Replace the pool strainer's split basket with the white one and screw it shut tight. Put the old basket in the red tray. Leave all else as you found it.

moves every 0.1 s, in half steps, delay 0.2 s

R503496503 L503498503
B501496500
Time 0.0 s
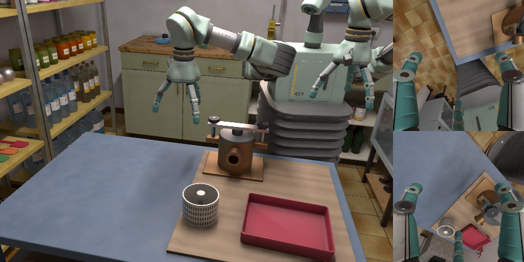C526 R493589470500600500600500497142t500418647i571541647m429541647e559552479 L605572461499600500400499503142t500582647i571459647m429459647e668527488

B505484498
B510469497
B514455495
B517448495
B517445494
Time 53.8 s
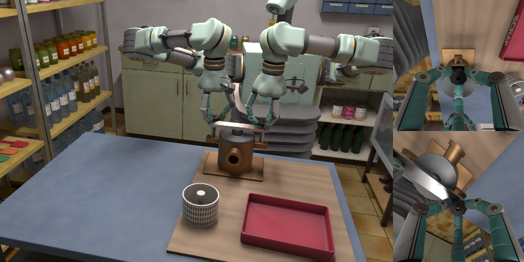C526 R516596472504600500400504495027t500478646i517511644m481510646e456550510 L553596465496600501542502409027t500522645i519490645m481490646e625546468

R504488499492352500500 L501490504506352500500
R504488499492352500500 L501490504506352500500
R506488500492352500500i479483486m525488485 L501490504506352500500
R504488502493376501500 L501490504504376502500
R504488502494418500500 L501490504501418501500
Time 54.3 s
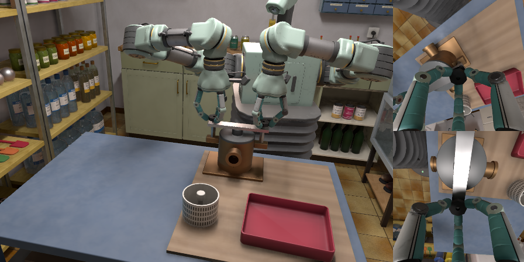C526 R516596472504600500450502413027t500477646i518510644m482510645e457548511 L553596465496600501599504486027t500522645i519490645m482490646e624550467

R504488502497460500500
Li475514484m525514484
hold
Ri476484485m523487486
Rt500517492i482488489m518490490 Lt500484493i481511489m520510489
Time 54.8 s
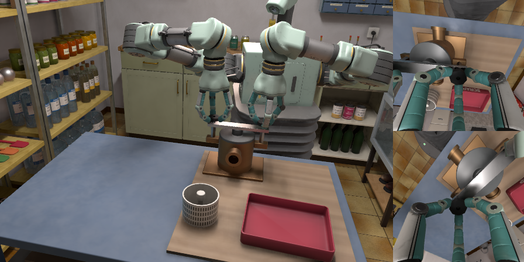C526 R516596472504600499504499400027t500477646i520510645m483511645e457547512 L553596465496600501591503541027t500522645i519490645m481490646e624553466

R504492502500504500500t500506498i493496497m506496497 L501494504501504501500t500495498i493504497m507504497
R504494502500508500500t500499500i501500500m500501500 L501496504500508500500t500501500i501500500m499500500
R504496502500522500500t500498500i502501500m499501500 L503498503499522501500t500502500i502499500m499499500
R504496502500540500500t500498500i503501500m498502500 L503498503499542501500t500502500i503498500m498498500
R503498503503576500500t500497500i503502500m497502500 L503498503496576501500t500503499i504498499m498498499
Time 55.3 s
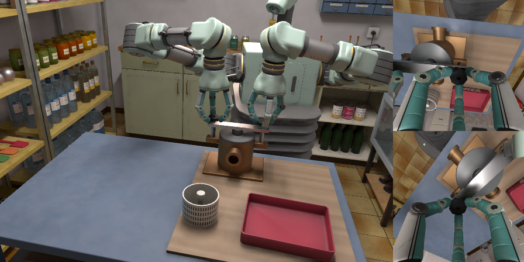C526 R516595472504600499502499400031t500475646i521510646m481511646e457547511 L553595465496600501592503540031t500524646i520489646m479490646e624553466

R503498503504610499500t500493499i506504500m492504500e502504496 L501498501496610501500t500507500i507496500m494494499
R503498503507634499500t500493500i505504501 L501498501494634500500i506496501m494494500
R503498503507644499500t500496500i504504501m494503501 L503498500494646500500t500505501m496496501
R503498503507648499500 L501498501493648501500i502498501
R503498503507650499500 L503498503493648501500
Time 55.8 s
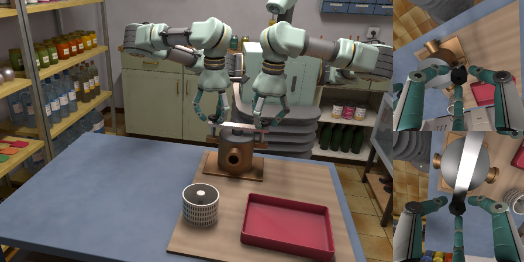C526 R516595472504600499437502422048t500467646i527515646m473516646e457548511 L553595465496600501595504470047t500532646i527485646m472484646e624549467

R503498503506650500500 L503498503494648503500
R501496501506650500500 L503498503494650500500e501490504
R501496501506650500500 L503498503494650500500
R503496503506650497500 L503498503493650501500
R503498503506650497500 L503498503493650501500
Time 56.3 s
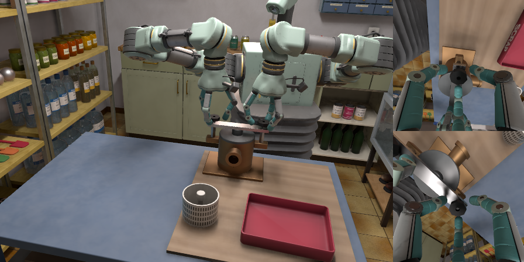C526 R516595472504600499400504503050t500467646i528516647m472517647e457550510 L553595465496600501535502406049t500533647i528484647m472483647e625545468

R503498503507648499500 L503496503494650503500
R503498503507648499500 L503496503493650501500
R503498503507648499500 L503498500494648500500
R501498501506650500500 L503498500493648501500
R501496501506650500500 L501498501494648500500
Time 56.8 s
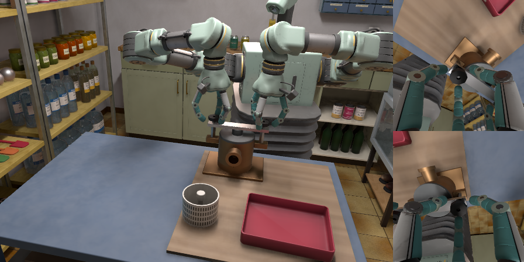C526 R516595472505600499449503586050t500467646i528516647m472517647e456553508 L553596465496600501439498421049t500533647i528484647m472483647e625543469

R503496503507650499500e503510492 L503496503494650503500
R504496502507650499500 L503496503496650501500
R503498503507650499500 L503498503494650503500
R503498503507648499500 L503498503493650501500
R503498503507648499500 L503498503493650501500e497500500
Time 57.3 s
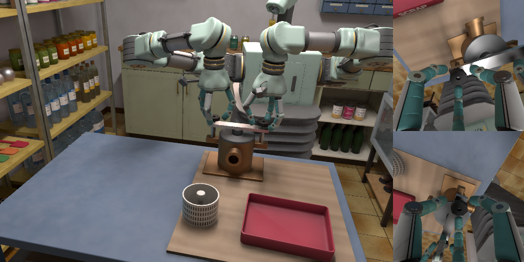C526 R516595472505600499546499589050t500467646i528516647m472517647e456556507 L553595465496600501401496510049t500533647i528484647m472483647e625540471

R503498503507648499500 L503496503493650501500
R503498503507650499500 L501498501493650501500
R503496500507650499500 L503498503494650500500
R503496500506650500500 L503498503494648500500
R503496503507650499500 L503498503494648500500
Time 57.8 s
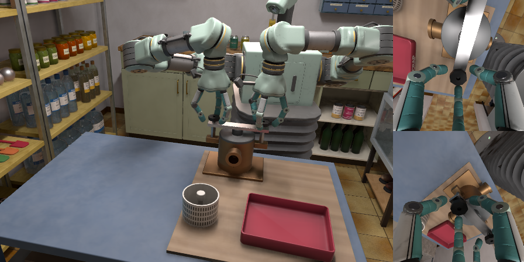C526 R516596472505600499600495498050t500467646i528516647m472517647e457560505 L553596465496600501465498594049t500533647i528484647m472483647e625539471

R503498503507650499500 L503498503496648501500
R503498503507642499500 L501498501496642501500
R503498503504604499500 L501496501496606501500
R501496501503560500500
hold
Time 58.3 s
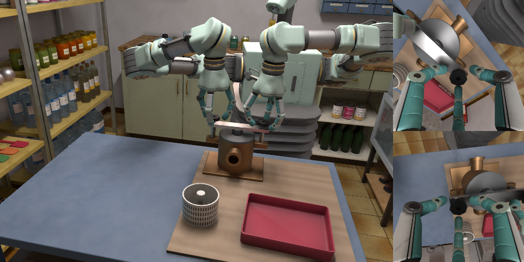C526 R516595472505600499560497420050t500467646i528516647m472517647e457564503 L553596465496600501551501586049t500533647i528484647m472483647e625537472

hold
R503498503
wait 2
R503498503499496501500t500508500i493496500m507495500 L503498503500496500500t500492500i493504500m507505500
R503498503499490501500t500511500i489494500m510494500 L503498503500492500500t500488500i490506500m511506500
R503496503499486501500t500511500i489494500m510494500 L503498503501486501500t500488500i489506500m511507500
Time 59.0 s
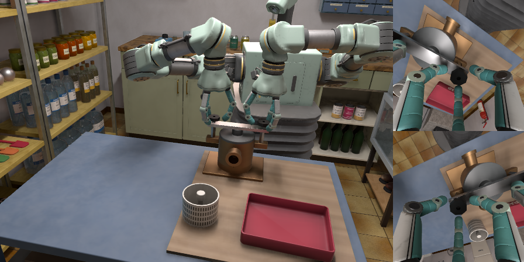C526 R516596472505600499546497411049t500467646i528516647m472516647e457565502 L553596465496600501565502576048t500532647i528484647m472483647e625537472

R503496503500482500500t500508501m507496500 L503498503501482501500t500498499i497502499m504502499
R504496502497472500500t500505497i492495495m506496496 L503498503501472501500t500492496i488507494m512507494
R503498500497456500500t500511493i485490490m514492491 L503498503501456499500t500483491i478513486m522514486
R503498500496422501500t500515491i481487487m518490488 L503496503503424500500t500478488i472516481m528517481
R501496501496392501500t500516492i480487488 L503496503504392499500t500478489i473515483m526517482
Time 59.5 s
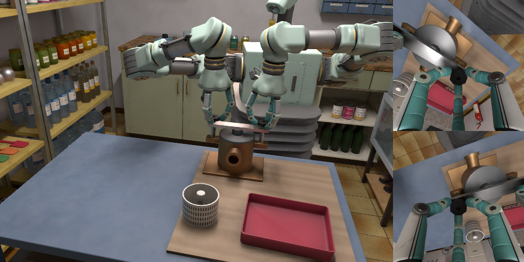C526 R516595472504600499554497416030t500476648i520513648m481511647e457564502 L553596465495600501558502581029t500522646i520489646m480488647e625537472

R503494503493368501500t500518492i478487487m519490489 L503494503506368500500i474515483e497512494
R501494501493356501500t500520490i475486484m522488486 L503494503506356500500m525517483
R501492501493352501500t500521490i474485483m523487485 L503494503506352500500
R501492501493352501500t500520490m523486485 L503494503506352500500
R501492501493352501500 L503494503507352499500
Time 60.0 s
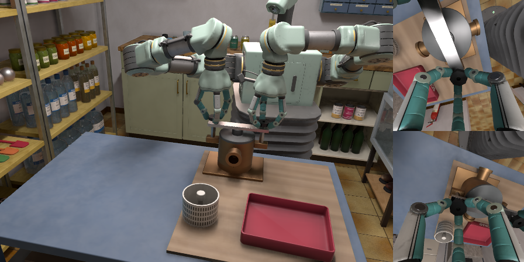C526 R517596472504600499598496479028t500477645i520511646m483510645e457560504 L553596465496600501483498599026t500521645i518489645m482488646e625539471

R501492501493352501500 L503494503507352499500
R500492500492352500500 L503494503507352499500
R500492500492352500500 L501494504506352500500
R500492500492352500500 L501492504506352500500e497514494
R501492499490352501500 L501492504506352500500i475515484m525518483
